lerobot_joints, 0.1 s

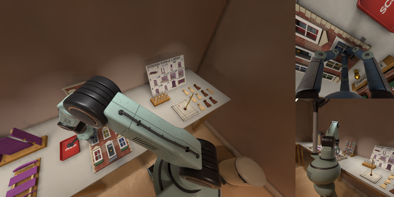R joints -43 49 88 -5 40 48, 407 394 54, 0 0 -100, 100 -1 0, 16, tips 0 -16 146, 13 8 147, -14 8 147. Torso joints 318. Base. Camera 35 172 745, 55 -31 -78, -49 -87 0
{"j1.pos": -43.4, "j2.pos": 49.2, "j3.pos": 87.5, "j4.pos": -4.5, "j5.pos": 40.0, "j6.pos": 47.7, "grip.pos": 11, "thumb_x.pos": 0.0, "thumb_y.pos": -15.7, "thumb_z.pos": 146.4, "index_x.pos": 13.5, "index_y.pos": 8.0, "index_z.pos": 146.9, "middle_x.pos": -13.8, "middle_y.pos": 8.3, "middle_z.pos": 146.9, "t1.pos": 318.0, "forward.pos": 0.0, "left.pos": 0.0, "turn_left.pos": 0.0}

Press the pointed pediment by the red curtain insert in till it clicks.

{"j1.pos": -46.9, "j2.pos": 45.8, "j3.pos": 95.7, "j4.pos": -5.1, "j5.pos": 35.6, "j6.pos": 51.8, "grip.pos": 11, "thumb_x.pos": 0.0, "thumb_y.pos": -15.8, "thumb_z.pos": 146.4, "index_x.pos": 12.9, "index_y.pos": 8.0, "index_z.pos": 146.8, "middle_x.pos": -13.7, "middle_y.pos": 7.5, "middle_z.pos": 146.8, "t1.pos": 318.1, "forward.pos": 0.2, "left.pos": 0.0, "turn_left.pos": 0.0}
